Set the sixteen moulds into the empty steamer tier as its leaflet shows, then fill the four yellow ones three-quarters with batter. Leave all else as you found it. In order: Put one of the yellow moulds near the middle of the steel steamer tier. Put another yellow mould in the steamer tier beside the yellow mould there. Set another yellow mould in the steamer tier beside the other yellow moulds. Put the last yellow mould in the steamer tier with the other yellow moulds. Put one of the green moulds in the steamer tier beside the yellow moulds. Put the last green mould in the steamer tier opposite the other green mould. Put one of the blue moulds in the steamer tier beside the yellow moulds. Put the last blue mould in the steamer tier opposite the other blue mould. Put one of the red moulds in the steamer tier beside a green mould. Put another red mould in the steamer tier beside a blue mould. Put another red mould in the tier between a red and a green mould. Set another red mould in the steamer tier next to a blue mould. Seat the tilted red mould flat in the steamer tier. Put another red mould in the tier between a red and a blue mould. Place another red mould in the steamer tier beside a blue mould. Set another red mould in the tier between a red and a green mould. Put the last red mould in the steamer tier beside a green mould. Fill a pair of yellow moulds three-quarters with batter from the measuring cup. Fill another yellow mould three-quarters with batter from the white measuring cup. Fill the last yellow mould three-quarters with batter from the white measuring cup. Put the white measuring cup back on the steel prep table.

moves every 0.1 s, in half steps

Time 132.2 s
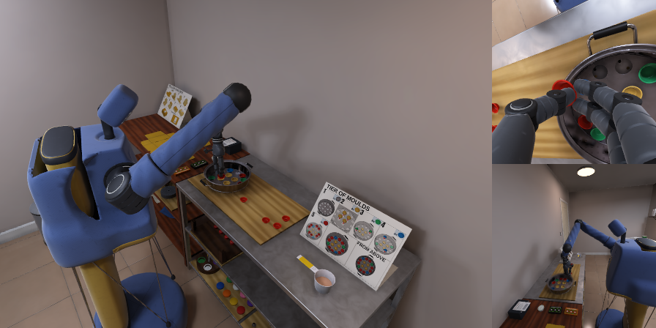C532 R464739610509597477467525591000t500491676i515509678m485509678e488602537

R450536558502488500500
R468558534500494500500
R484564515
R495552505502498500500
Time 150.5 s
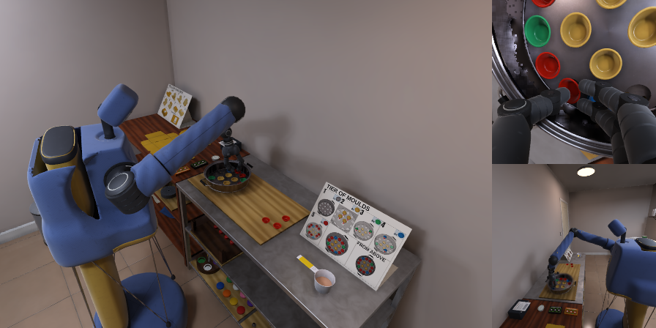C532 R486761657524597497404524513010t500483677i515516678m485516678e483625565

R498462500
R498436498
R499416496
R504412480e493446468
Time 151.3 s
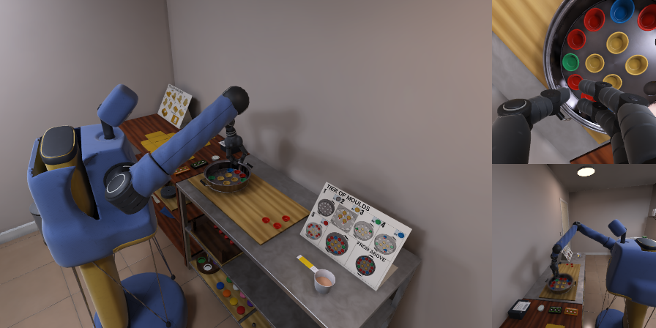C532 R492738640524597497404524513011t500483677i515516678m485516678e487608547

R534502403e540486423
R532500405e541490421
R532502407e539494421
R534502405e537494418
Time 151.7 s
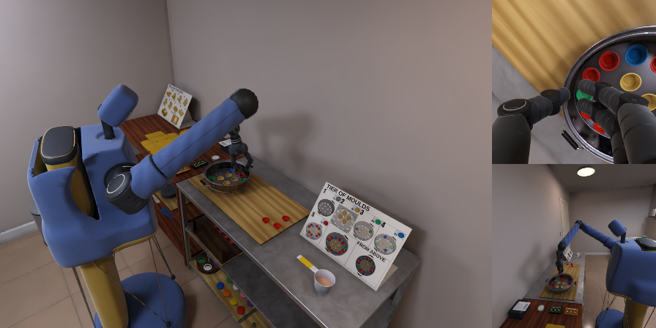C532 R500739619524597498404524513011t500483677i515516678m485516678e495604529

R532502405e533496419
R532502407e531498417
R532502405e528500414
R534502405e526500412
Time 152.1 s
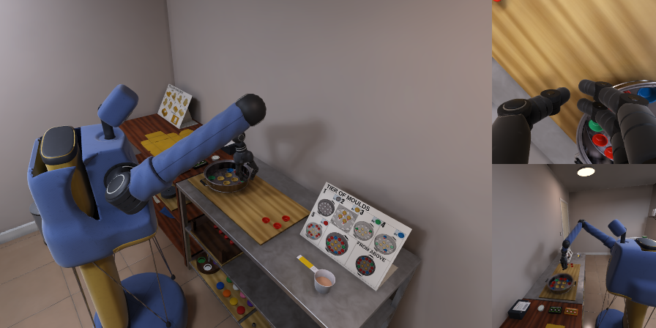C532 R507740597524597497404524513011t500483677i515516678m485516678e502603509

R532502405e522502411
R532500405e518502410
R534500405e517504407
R533502407e515506409
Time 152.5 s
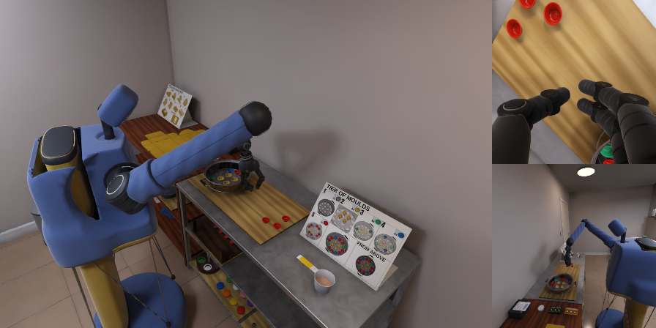C532 R515741576524597497404524513011t500483677i515516678m485516678e505602489

R532506407e513510409
R532508407e511516408
R533514409e509520408
R527526418e518542414
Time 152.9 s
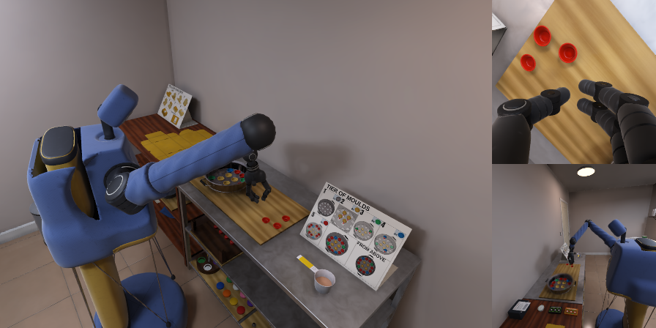C532 R522744556524597497404524513011t500483677i515516678m485516678e507605468

R522538431e530568423
R515546452e528564449
R508542475
R501526494
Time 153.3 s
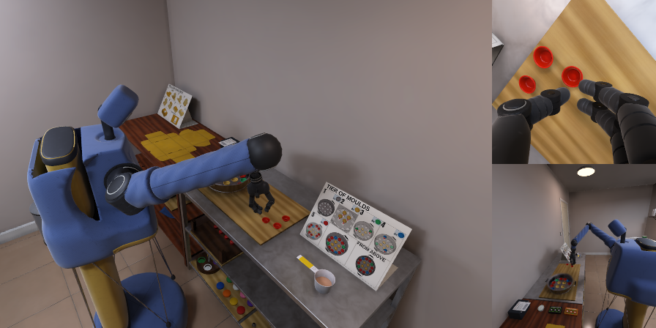C532 R526753547524597497404524513011t500483677i515516678m485516678e512616456

R498510500
hold
hold
R496512489e513532480
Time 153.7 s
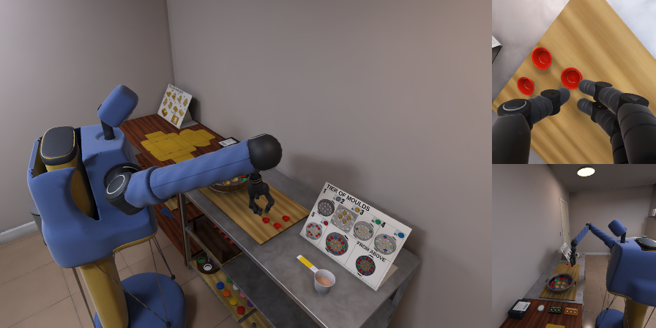C532 R526754546524597497404524513011t500483677i515516678m485516678e513617456

R496530481e522558466
R498542483e521558478
R497542493
R496534499
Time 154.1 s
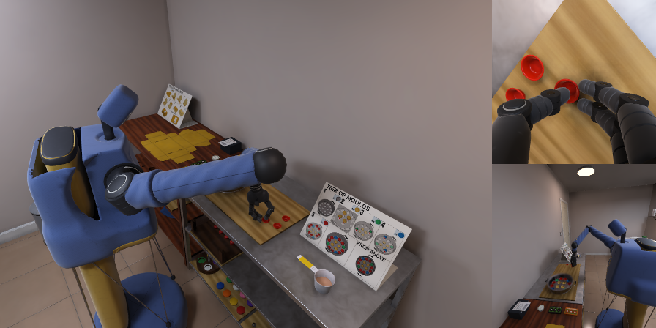C532 R526764543524597497404524513011t500483677i515516678m485516678e516627453

R496524501
R496512501
hold
R498500500m500501501
hold
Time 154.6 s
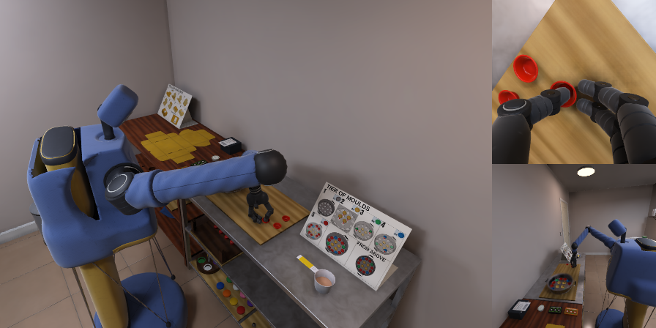C532 R525766543524597497404524513010t500483677i515515677m485515677e518630454

Rt500504500i500498501m500498501
Rt500505500i500497501m500497501
Rt500505500i500496501m500496501
Rt500505500i500496500m500496500
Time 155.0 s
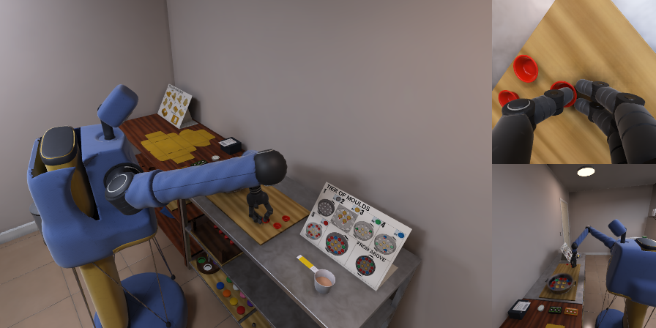C532 R525766543524597497404524513001t500488677i515511678m485511678e518630454

R498496500t500505500i500495500m500495500
R498472502t500502499i500499499m500499499
R497444503t500504498i500497499m500497499e487470487
R494418507500496500500e479454483
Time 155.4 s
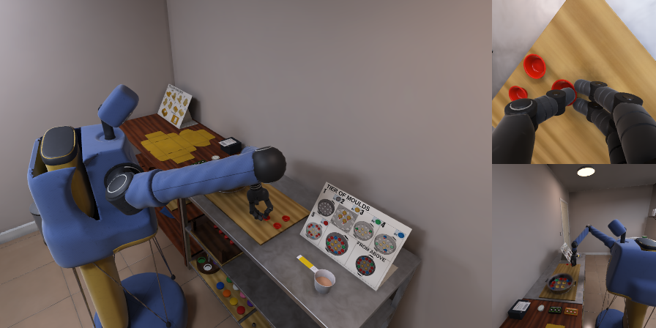C532 R525759544524597497404524512000t500490676i515509678m485509678e516626452

R486410515500490500500i500497499m500496499e476452486
R475416539500484500500i500497499e481456512
R461434565498482500500m500497499e488460542
R453456582498480500500e495468567
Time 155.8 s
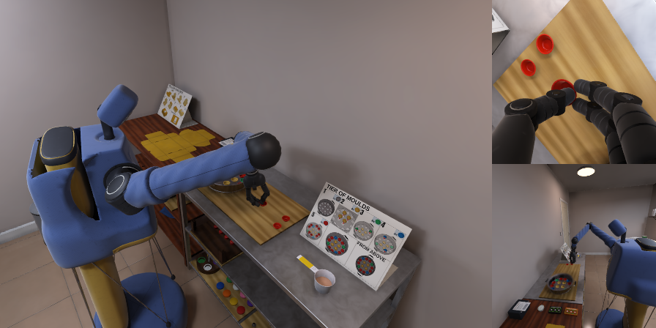C532 R519742554525597500403525501000t500490676i515509678m485508678e512615456

R447472590500478500500t500504498i500497499e497478575
R445484590500476500500e501486578
R445492590500476500500e500494580
R445494590502476500500e498496580
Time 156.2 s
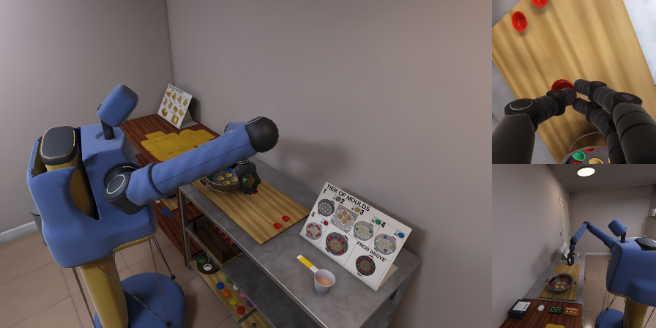C532 R508740574524597504404525484000t500491676i515509678m485508678e511610474

R444494592502474500500e497498577
R444492592502474500500e495498577
R444496592500474500500e492502578
R445496590500472500500e489502577
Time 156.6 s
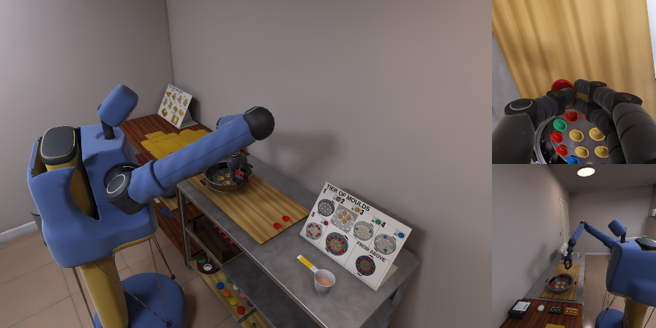C532 R497739594523597508410525465000t500491676i515509678m485508678e509609493

R445496590502472500500e487502573
R445494590502474500500e487504573
R444494592502474500500e485506575
R444494592502474500500e481506574
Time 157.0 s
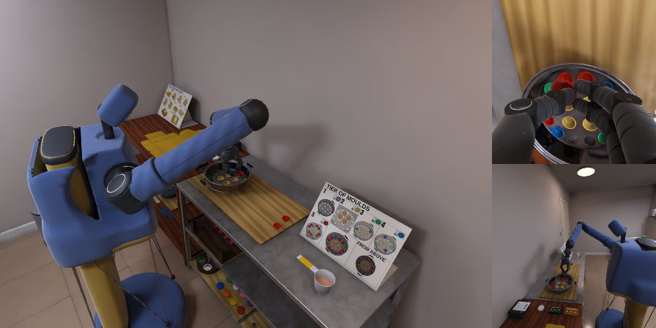C532 R485738614521597513418524447000t500491676i515509678m485508678e505608511

R447494590500474500500e477506573
R447496588500476500500e475508572
R445496588502476500500e476510570
R444494592502476500500e473510572
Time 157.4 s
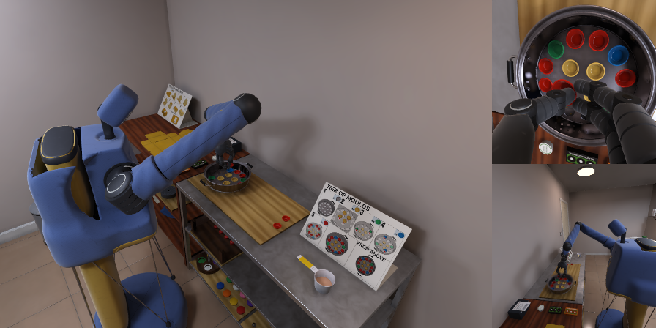C532 R474738634518597516430524433000t500491676i515509678m485508678e498609528

R445498590502478500500e469512573
R445510588502480500500e469518575
R451524581502482500500
R464546558502488500500
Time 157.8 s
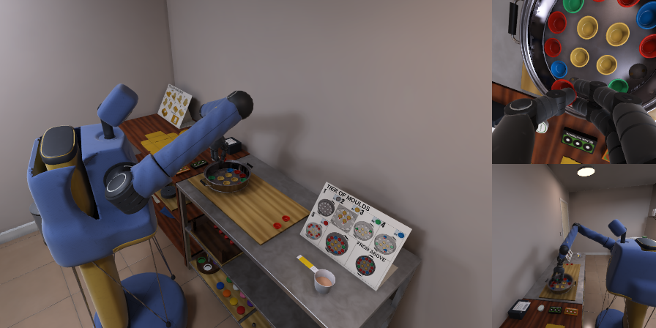C532 R463741652515597518440524424000t500490676i515509678m485508678e491612545

R480566532502494500500
R493562511
R498544502
R497522497
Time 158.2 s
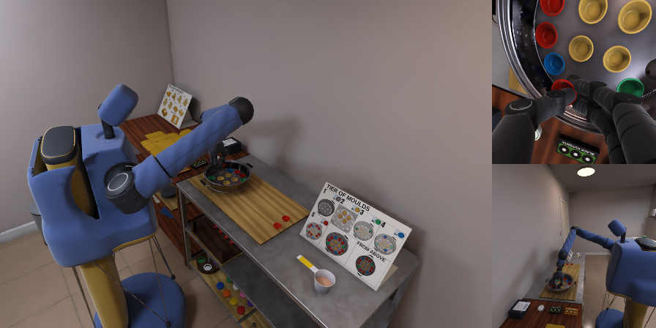C532 R462754655514597519441524423000t500490676i515509678m485508678e492621552

R497506497500500498500
R498498500
hold
R498502502
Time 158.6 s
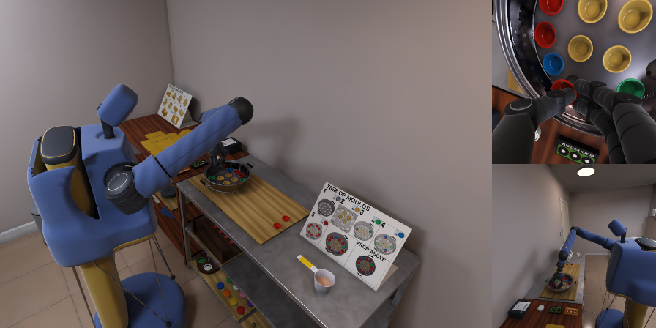C532 R462754655515597519441524423000t500490676i515509678m485508678e492621552

R498512502e499508506
R499524504
R497528505
R497528503
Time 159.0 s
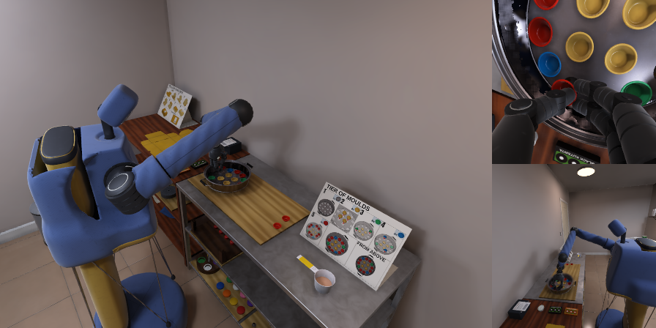C532 R462759656515597519441524423000t500490676i515509678m485508678e492624554

R498522502
R498516502
hold
hold
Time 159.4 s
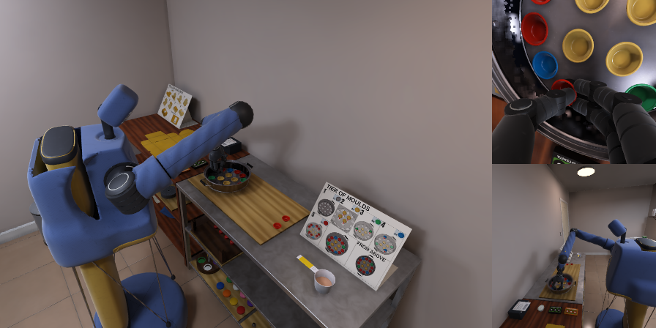C532 R462763656515597519441524423000t500490676i515509678m485508678e492627555

R500498500
hold
R498498500
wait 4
Rt500502499i500498499m500498499
Rt500499500i500499500m500499500
Rt500498500i500502500m500502500
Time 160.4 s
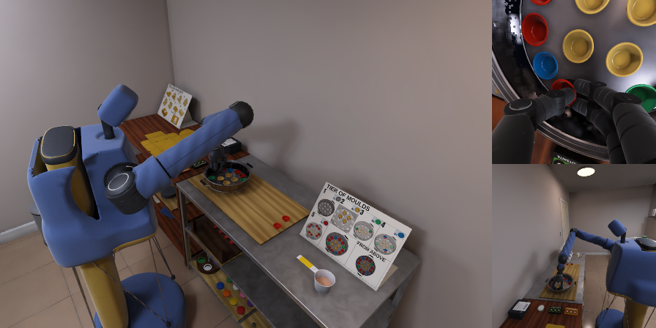C532 R462763656515597519441524423000t500489676i515509678m485508678e492627555

Rt500497500i500503500m500503500
Rt500497500i500505500m500505500
Rt500496500i500505500m500506500
Rt500496500i500504500
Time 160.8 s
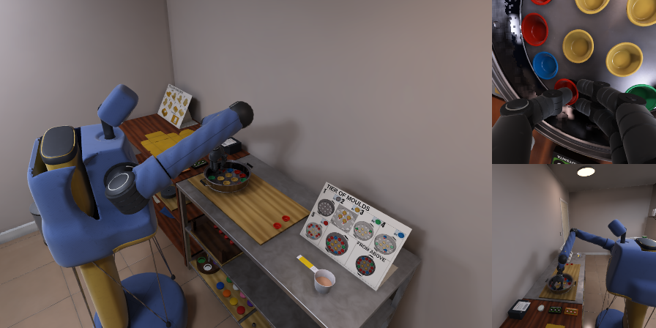C532 R462763656515597519441524423006t500485676i515514678m485514678e492627555

Ri500503500
hold
hold
R496484499
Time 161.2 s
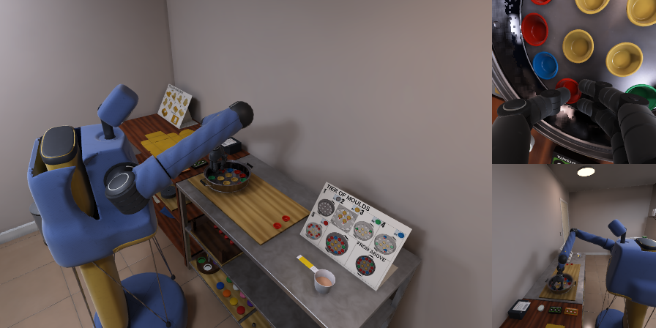C532 R462762656515597519441524423010t500483676i515516678m485515678e492627555

R496458499
R498432500t500499500e494458480
R500410498e490446473
R508406481e499446459
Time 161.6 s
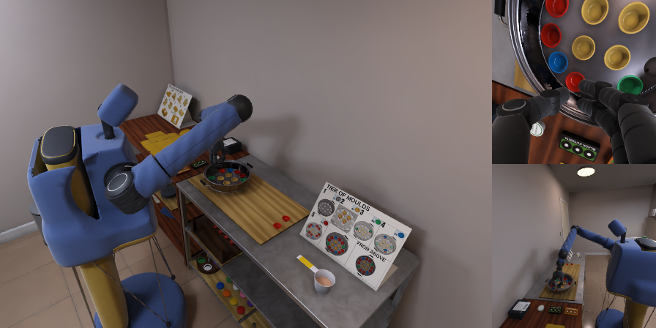C532 R462747655515597519441525423011t500482676i515516678m485516678e490618551

R524420456e514452438
R541446436e530466423
R552476417e540484413
R557494410e546494408
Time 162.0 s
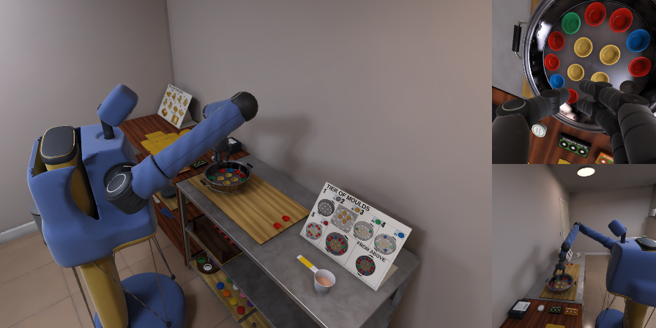C532 R471737640515597520441525423011t500482676i515516678m485516678e496610535

R555502410e543500409
R553502410e539500408
R551502409e536500406
R553502412e534504405
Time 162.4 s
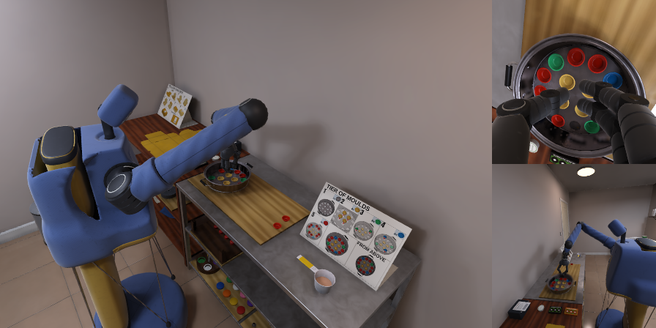C532 R484738620515597520441525423011t500482676i515516678m485516678e504609514

R555502412e530506404
R555502410e527508399
R553500410e523510399
R553500412e519510400
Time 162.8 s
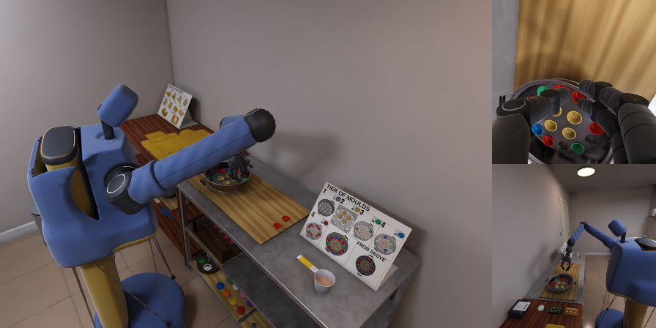C532 R496739600515597520441525423011t500482676i515516678m485516678e510610491

R555500412e515512397
R553502410e512516394
R555502410e507518395
R555502410e504520394
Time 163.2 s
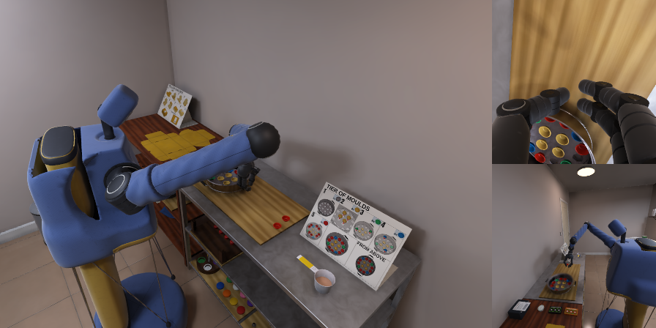C532 R509740579515597520441525423011t500482676i515516678m485516678e512613468

R553500412e497518395
R553500412e494520398
R555500412e491522397
R555502412e488524401
